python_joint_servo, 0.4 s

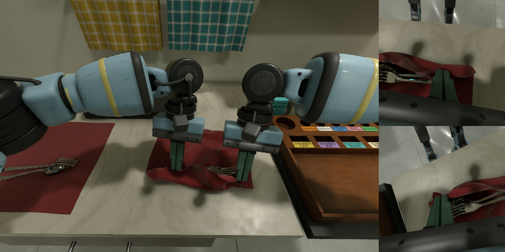R joints 130 34 -97 104 120 -91 79, 417 -123 855, -44 8 -90, 19 98 -1, 2. L joints 124 13 -90 84 -66 103 -117, 446 32 853, -45 9 -89, 19 98 0, 2. Torso joints 300. Base. Head 0 45. Camera 228 0 1203, 71 0 -71, 0 -100 0
right.servo_j([2.276, 0.597, -1.695, 1.816, 2.101, -1.581, 1.388])
right.gripper.move(0.002)
left.servo_j([2.171, 0.222, -1.570, 1.470, -1.145, 1.799, -2.035])
left.gripper.move(0.002)
torso.move(0.300)
base.move(0.000, 0.000, 0.000)
head.move(0.001, 0.784)

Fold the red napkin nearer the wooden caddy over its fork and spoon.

right.servo_j([2.230, 0.570, -1.695, 1.661, 2.167, -1.632, 1.309])
right.gripper.move(0.000)
left.servo_j([2.205, 0.114, -1.703, 1.215, -1.050, 1.834, -2.241])
left.gripper.move(0.000)
